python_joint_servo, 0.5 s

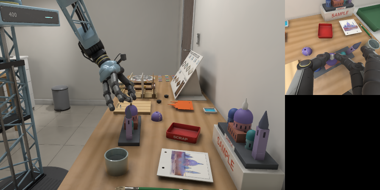R joints 37 83 43 131 22 -79 42, 628 20 147, 67 -19 -72, -23 -97 4, 11, tips 0 -19 176, 30 95 176, 0 15 178, -30 96 176. Torso joints 778. Base. Camera 912 -757 410, -27 92 -30, 96 28 -1
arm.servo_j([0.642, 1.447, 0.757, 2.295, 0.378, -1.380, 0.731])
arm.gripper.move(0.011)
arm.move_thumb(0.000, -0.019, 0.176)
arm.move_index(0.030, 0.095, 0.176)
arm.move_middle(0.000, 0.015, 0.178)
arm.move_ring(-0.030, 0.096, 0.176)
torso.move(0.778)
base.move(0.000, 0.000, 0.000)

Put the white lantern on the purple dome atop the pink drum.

arm.servo_j([0.636, 1.465, 0.743, 2.275, 0.362, -1.375, 0.734])
arm.gripper.move(0.000)
arm.move_thumb(0.000, -0.014, 0.174)
arm.move_index(0.030, 0.096, 0.176)
arm.move_middle(0.000, 0.008, 0.175)
